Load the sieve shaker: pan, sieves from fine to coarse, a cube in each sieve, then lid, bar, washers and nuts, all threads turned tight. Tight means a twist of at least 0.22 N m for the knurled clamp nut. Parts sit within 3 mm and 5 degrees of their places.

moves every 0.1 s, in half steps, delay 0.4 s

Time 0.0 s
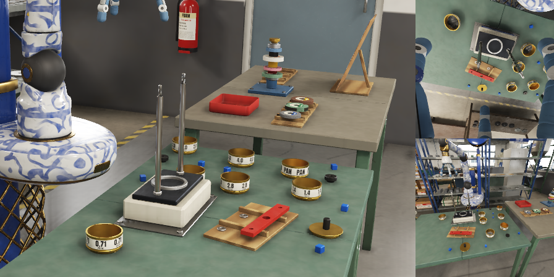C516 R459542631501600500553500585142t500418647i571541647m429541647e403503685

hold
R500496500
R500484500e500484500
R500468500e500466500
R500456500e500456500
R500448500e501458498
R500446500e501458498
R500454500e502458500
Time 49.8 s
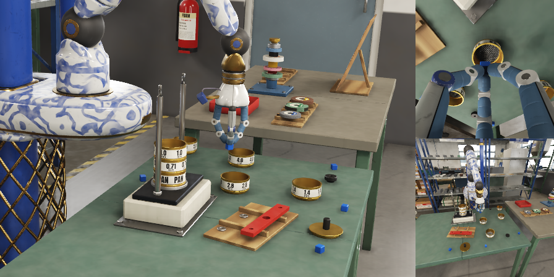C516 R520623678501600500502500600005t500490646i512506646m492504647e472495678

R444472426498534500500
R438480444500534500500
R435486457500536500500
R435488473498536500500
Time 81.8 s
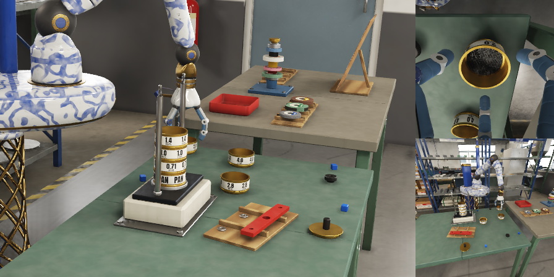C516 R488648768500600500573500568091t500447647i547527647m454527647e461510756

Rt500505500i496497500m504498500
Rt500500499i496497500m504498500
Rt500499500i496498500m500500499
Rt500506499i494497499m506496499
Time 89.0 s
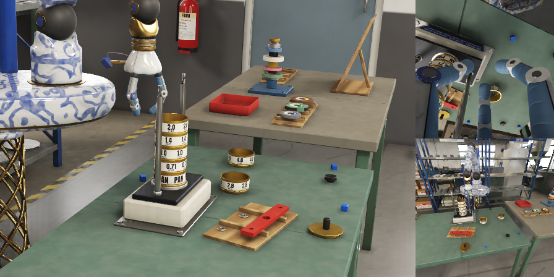C516 R464608673500600500541500591032t500476646i520512646m479512646e424481704

R495594553501480498500
R494594543502484500500
R496574526500490500500
R499552513
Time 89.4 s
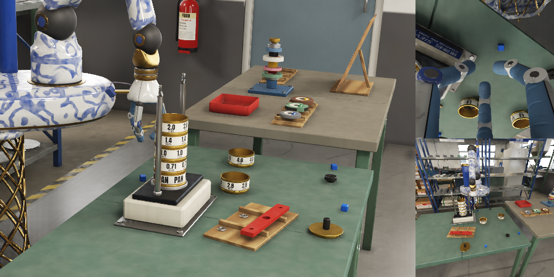C516 R465628686499600500525500597030t500477647i519511646m480512646e440490700

R499526502
hold
R500500500
hold
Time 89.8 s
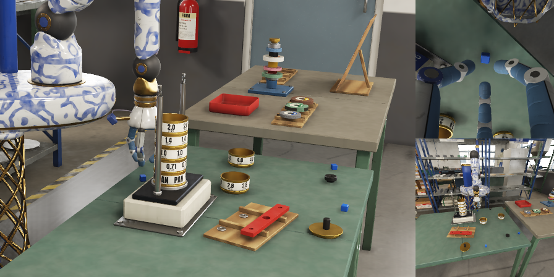C516 R464647695499600500513500599031t500476647i520511647m480512646e457504699

R500502500t500503500i497499500m502499500
R499508496500506500500t500506500i495497500m504497500
R499514496500514500500
R500518498500516500500t500506500i495497500m504497500
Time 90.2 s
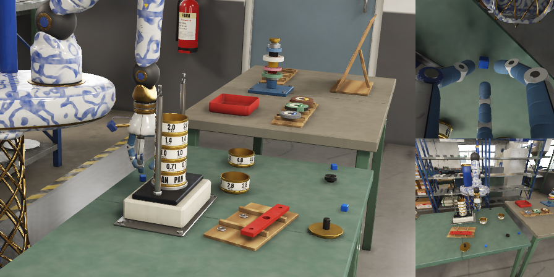C516 R464650696500600500513500599031t500476647i520511647m480512646e460507698

R500516500500514500500t500506500i495497500m504498500
R498510500500510500500t500506500i495497500m504498500
Rt500506500i495497500m504498500
Rt500506500i495497500m504497500
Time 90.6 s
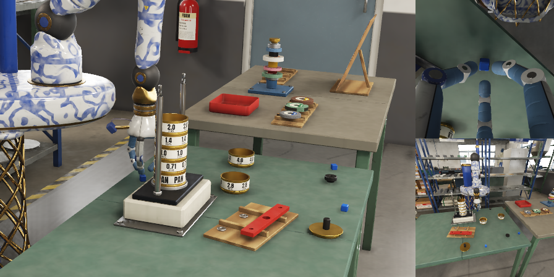C516 R463652695500600500517500599022t500481647i516509647m483510647e461508697

Rt500506500i495497500m504497500
Rt500506500i494497500m505497500
Rt500501499i499499499m505498500
Rt500502498i497497498m501500499
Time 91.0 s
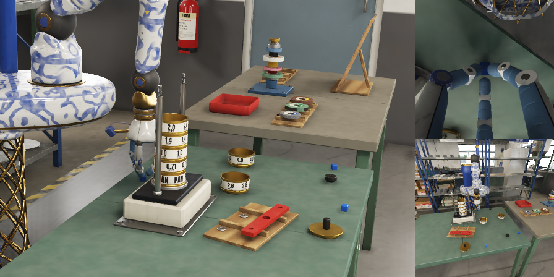C516 R463654695500600500524500597010t500488647i511506647m487507647e462511697

Rt500507496i492495495m505497496
Rt500509496i490494494m507496495
Ri490494495
R502500500
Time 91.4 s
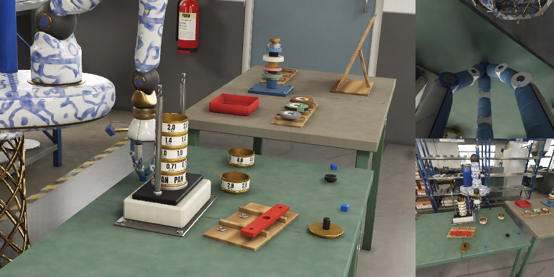C516 R463654695500600500524500597004t500491648i509506649m491505648e462510697

R502490500
R501476498
R501454487500504500500
R506434474500508500500
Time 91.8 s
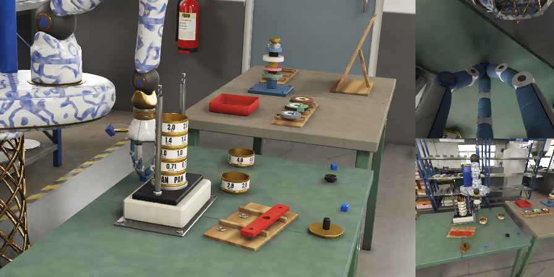C516 R463654695500600500524500597005t500491648i509506648m490505647e462510697

R511424456500514500500
R514420443500518500500
R517420436500520500500
R517418436500520500500
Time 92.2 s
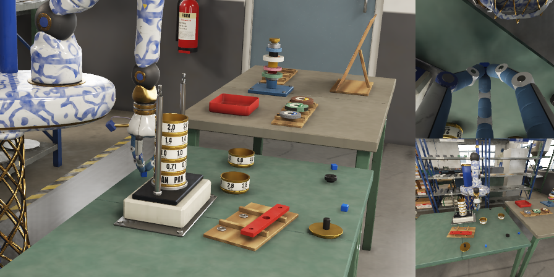C516 R464649694500600500525500597004t500491648i509506648m490506647e458505697

R517418438500520500500e446464514
R514416441500520500500
R510412444500520502500
R505412447500520502500
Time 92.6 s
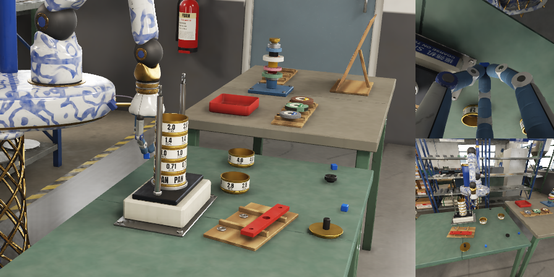C516 R467632683500600500537500593004t500491648i509506648m490506647e443493696

R505410447500520500500
R508414444500520500500
R521424437500520500500
R536440431500520500500
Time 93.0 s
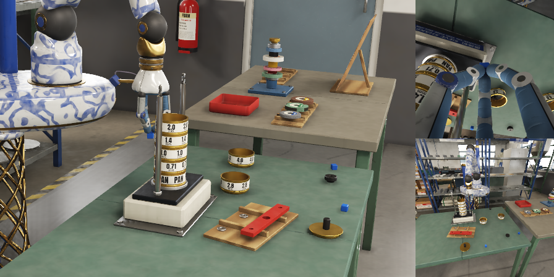C516 R469617672501600500548500588004t500491648i509506648m490506647e431486699

R551462427500520502500
R558484429499520502500
R548506446498514500500
R531518467500508498500
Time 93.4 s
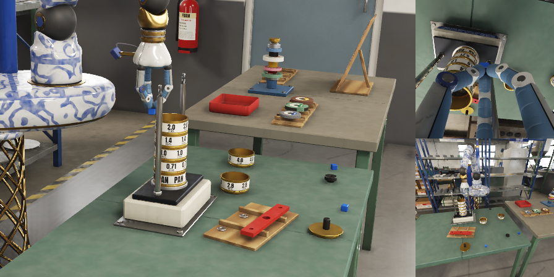C516 R472596659501600500562499578004t500491648i509506648m490506647e425483702

R513514486500504498500
R505506497
hold
hold
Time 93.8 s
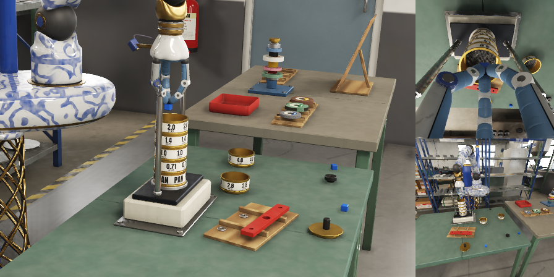C516 R482591645499600500572500570004t500491648i509506648m490506647e433488695

R498514500
R499530502
R499538502
R499536502
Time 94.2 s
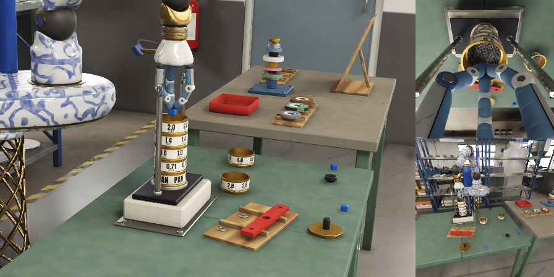C516 R484593644500600500573500568004t500491648i509506648m490506647e435490693

R500526500
R500518500
hold
hold
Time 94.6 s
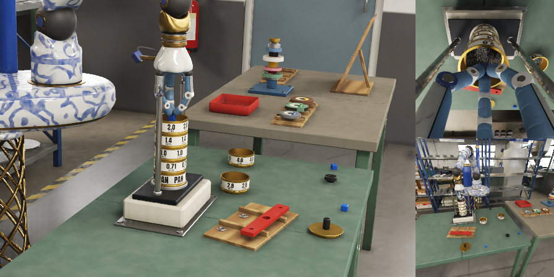C516 R484597644500600500573500568004t500491648i509506648m490506647e436491692

hold
hold
Rt500505497i494495495m505497497
Rt500498498i500499497m500500498
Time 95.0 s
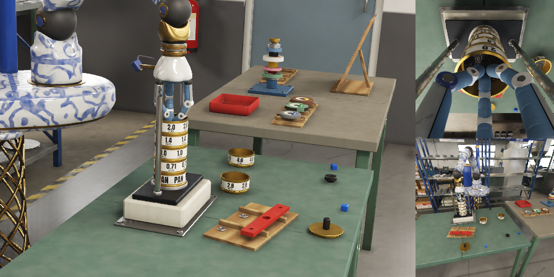C516 R484603644500600500573500568004t500491648i509506648m490506647e438493690

R500498500t500494499i504501498m497502499
R500484500t500494499
R500470500t500495500i504502500m497502501
R500464500
R500468500t500500501
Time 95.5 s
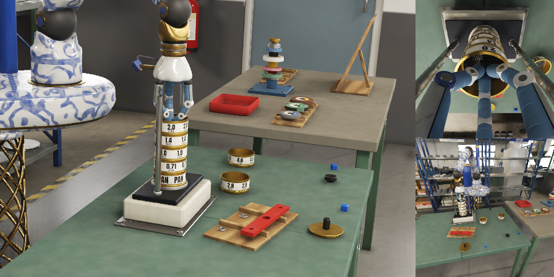C516 R484603644500600500573500568006t500490646i509506647m490505646e437493690

R500480500
hold
hold
hold
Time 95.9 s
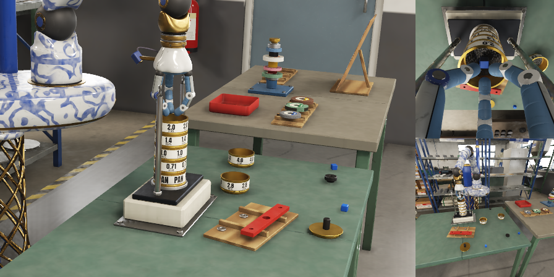C516 R484598644500600500573500568014t500485646i513508646m487507646e436491692

R504474499t500494499i504502500m495503500
R510446499t500489499i509505500m490506500
R523420500t500484500i513508501m486508500
R538412505500502500500t500483500i516509500m485509500
R556426519500504500500t500483500i516509500m484509500
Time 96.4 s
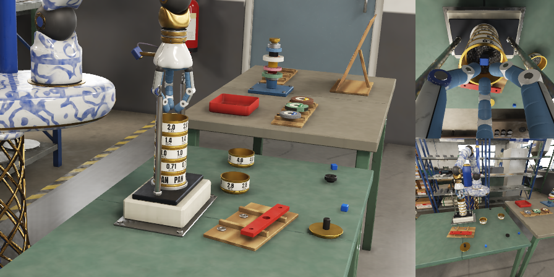C516 R484595644500600500573500568014t500485647i513508646m487507647e435490693

R569458534t500483500i516509500m484509500
R571502552500502502500t500482500i516510500m483509500
R566540564500504500500t500486500i513508500m487508500
R556566566m492505500
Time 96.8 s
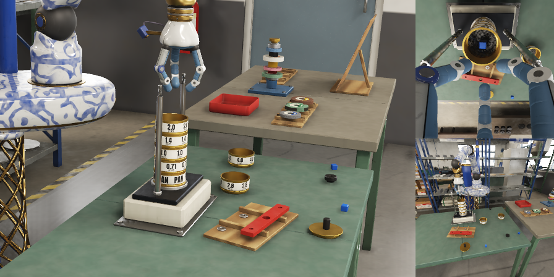C516 R487583644500600500573500568039t500472647i523513647m477514647e433488696

R547578564i504502500
R540588558500498500500
R534590553
R534594551500498498500
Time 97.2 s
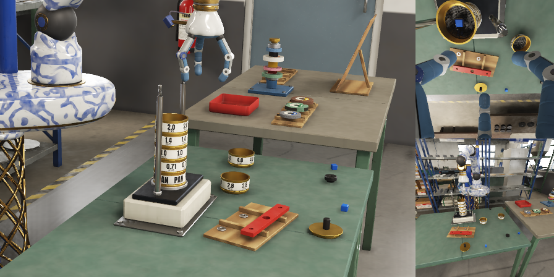C516 R503579655500600500575500566087t500448647i544526647m455525647e440490698

R534596551500498498500
R533596549
R535596547500498498500
R534596545
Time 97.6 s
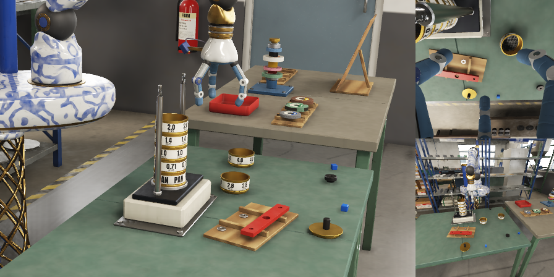C516 R511594666499600500575501566094t500445647i548528647m452528647e449496700

R533596541500498500500
R527596534
R522594528501498498500
R512576515
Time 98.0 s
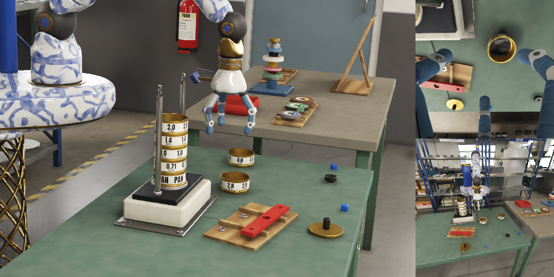C516 R519617677500600499574501567094t500445647i548528647m452528647e459505701

R506552507500500498500
R500526502
hold
hold
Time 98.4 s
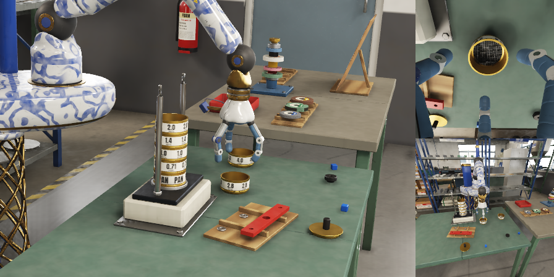C516 R525638685499600500573501568094t500445647i548528647m452528647e470519703

hold
R500514500t500503500i498499500m502499500
R502530500t500506500i496498500m504498500
R502534500
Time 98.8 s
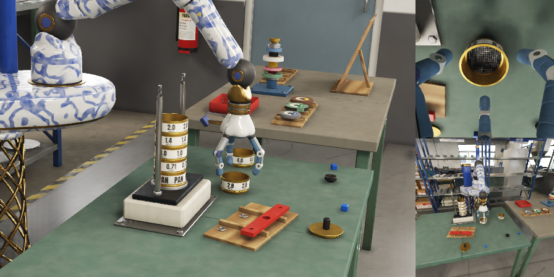C516 R525645686500600500573500568094t500445647i548528647m452528647e472524703

R500530500t500505500i496497500m504498500
R498518500t500504500i496497500m504497500
Rt500505500i496497500m504497500
Rt500505500i496498500m504497500
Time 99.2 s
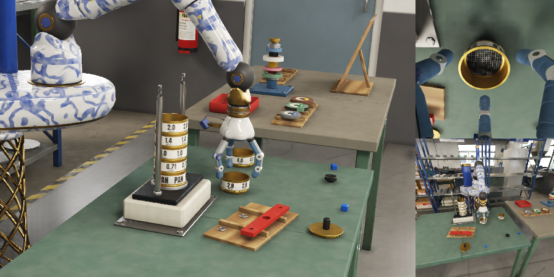C516 R525648686500600500573500568091t500447647i546527647m454527647e473526702

Rt500505500i496498500m504498500
Rt500499500i496498500m500500499
Rt500499500i496497500m499500500
Rt500505499i494497499m506496499
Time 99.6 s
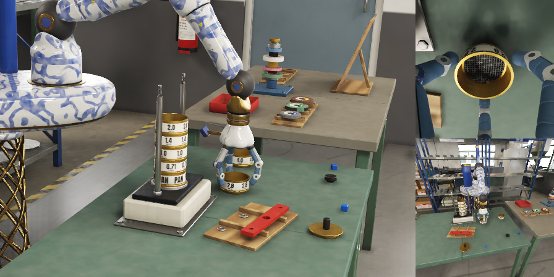C516 R525652686500600500573500568079t500453647i542524647m458524647e474529702

Rt500512498i489494498m514492498
R500496498t500517497i484491496m520489496
R501474496t500515497
R500448492i484490496m518488496
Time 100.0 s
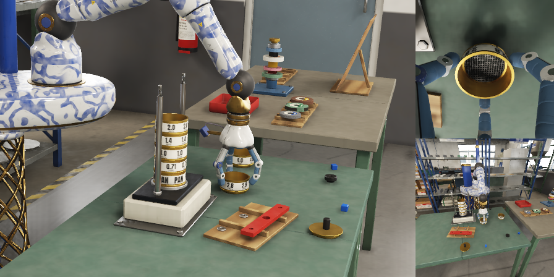C516 R525652686500600500573500568077t500454647i538522647m458524646e474529702

R493424481
R488410468500502500500
R479404460
R473404457500504502500
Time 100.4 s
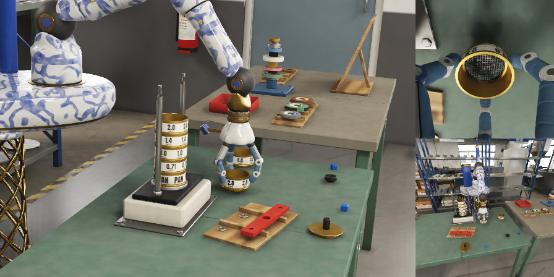C516 R526649685500600500573500568073t500457647i537522647m460524647e474527702

R463406462500504502500
R459406467500504500500
R455408470
R457408468500502502500
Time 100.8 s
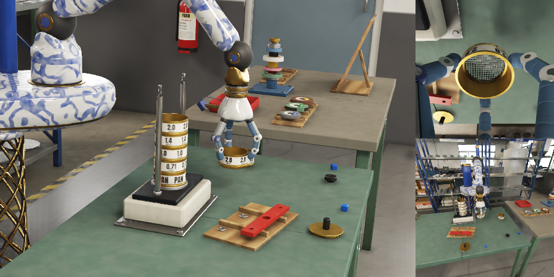C516 R522631679501600500574500567073t500457646i538522647m460524647e467515700

R461410460500502502500
R467412451
R472418439i483491496m517487496
R478424431500496502500
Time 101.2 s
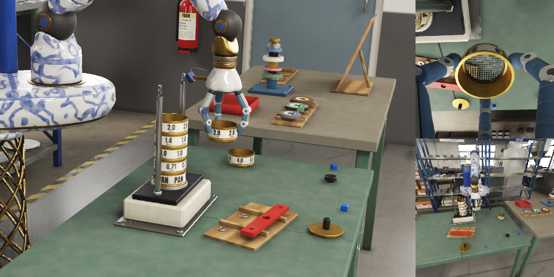C516 R514611672501600500576500566073t500457646i538522647m460524647e455502699

R479430425
R474432424500496500500
R458436434500496500500
R441446449500496500500
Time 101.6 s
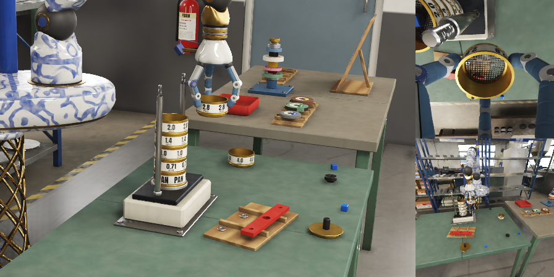C516 R507595662500600500576500565072t500457647i537522647m460524647e445494698

R427474471
R423506489
R441542503
R462564506
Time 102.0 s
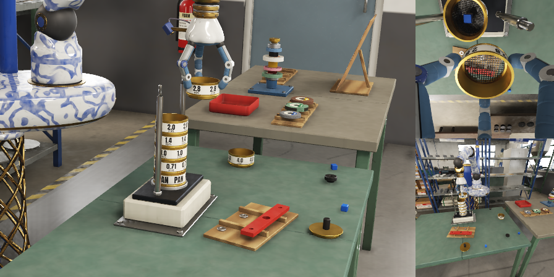C516 R500579646500600500574500568072t500457647i537522647m460523647e440493694

R481562505
R492542502i485490496m517488496
R498520500
hold
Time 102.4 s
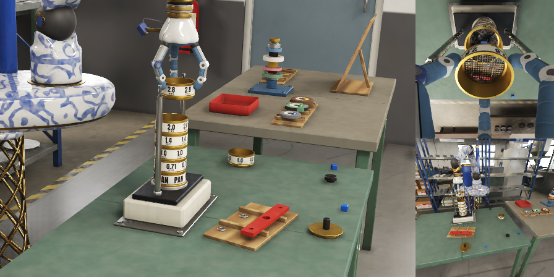C516 R486583643501600500573500568072t500457647i537522647m460523647e432488695

hold
hold
R498506500
R496514501
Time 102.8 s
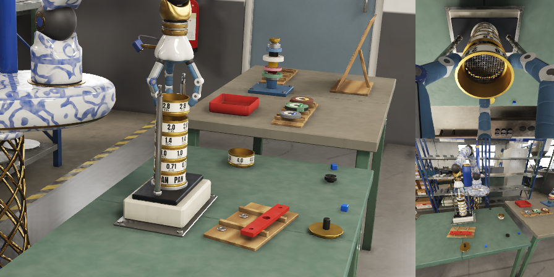C516 R484591644500600500573500568072t500456647i537522647m460523647e433489693

R496518501
R498518500
hold
R500502500
hold
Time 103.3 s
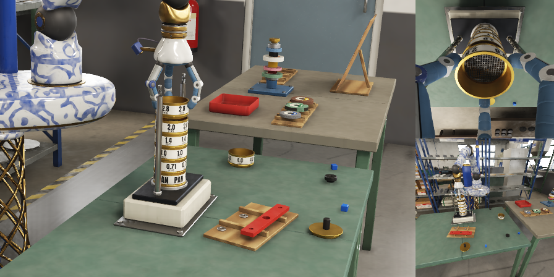C516 R484592644500600500573500568072t500456647i537522647m460523647e434489693

hold
R500500500500498500500t500507499i492495499m509494499
Rt500499500i499500500m500500501
Ri501500500m499500500
R500496500t500499500i501501500m499501500
R500484500t500499500i502501500m499501500
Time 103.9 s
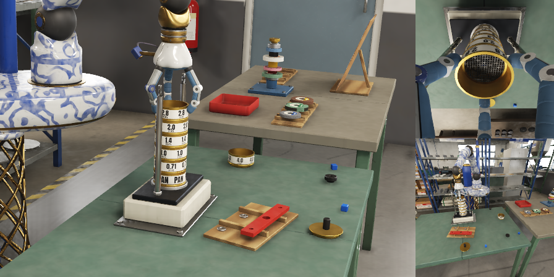C516 R484595644500600500573500568072t500456647i537522647m460523647e434490692

R500466500t500498500i502501500m498501500
R500446500t500492500i507504500m494503500
R500432500t500493500m496503500
R500428500m498501500
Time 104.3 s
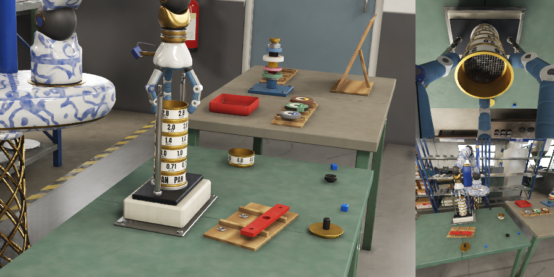C516 R484595644500600500573500569076t500454647i538523647m458524647e434490692

R500434500t500499500
R500450500
R500464500
R500480500
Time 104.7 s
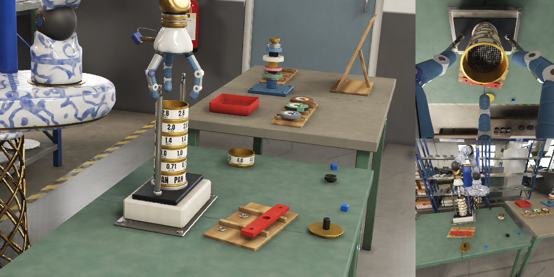C516 R484586644500600500573500569085t500449647i542525647m455526647e431487695

hold
hold
hold
B502499500
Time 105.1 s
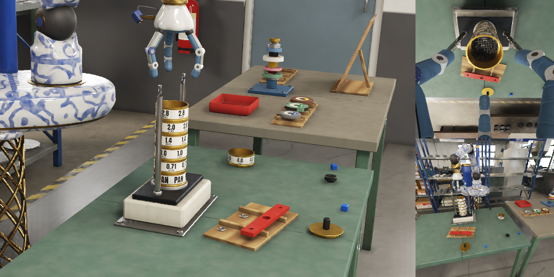C516 R484573644500600500573500569090t500447647i546527647m454526647e428485697

B508495500
B517490500
B526485500
B533480499
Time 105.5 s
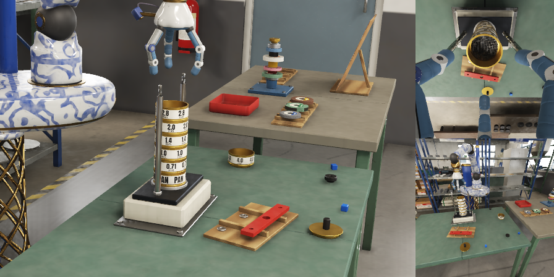C516 R484572644500600500573500569090t500447647i546527647m454526647e428485698

B538477499
B542475500
B544474500
B545473499
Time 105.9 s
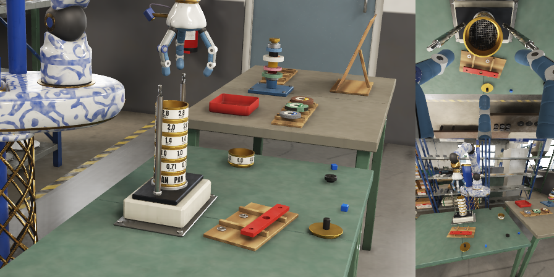C516 R491572642500600500573500569090t500447647i546527647m454526647e436485696

B543474499
B538477500
B533481500
B526485500
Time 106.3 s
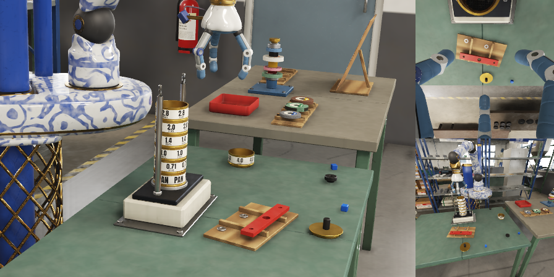C516 R513572638500600500573500569090t500447647i546527647m454526647e455485692

B518489500
B509494500
hold
hold
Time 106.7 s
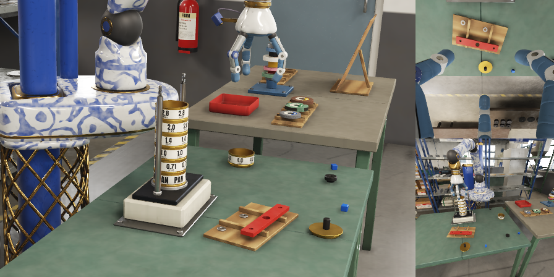C516 R531572634500600500573500568090t500447647i546527647m454526647e474485688

hold
hold
R516514506500502500500t500501500i500499500
R532530512500504500500t500507500i495497500m505497500
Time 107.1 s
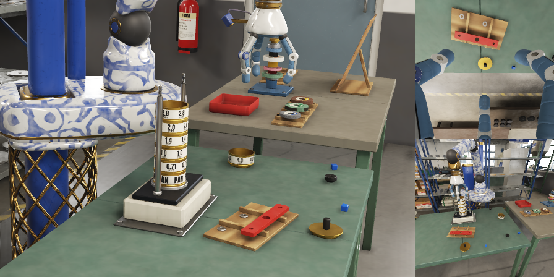C516 R535573633500600500573500568090t500447647i546527647m454526647e480485687

R548554519500506500500t500512500i490494500m510495500
R557570522500506500500t500512500i490494500m510495500
R564580525500508500500t500512500i490494500m510494500
R567582526500508498500t500512500i489494500m511494500
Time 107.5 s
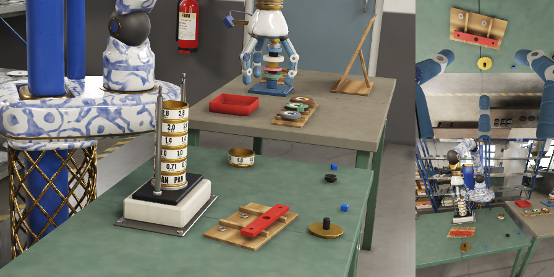C516 R536573633500600500573500568090t500447647i546526647m454526647e481485687

R567582526500508498500t500512500i489494500m511493500
R567582526500508498500t500512500i489494500m511493500
R567582526500508498500t500503499i496498499m504498499
R567584526500508498500t500507498i491495497m509495497
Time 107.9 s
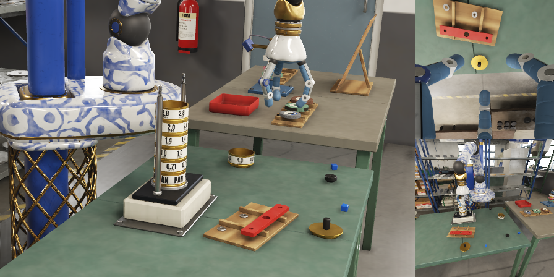C516 R549589639499600500577500564062t500463647i534520647m465520647e490491684

R564582525498508499500t500502500i496498500m504498500
R564582525498508499500t500505499i494497498m506497498
R567582526500508498500t500499501i501500501m499500501
R567582526500508498500t500502499i497498499m503498499
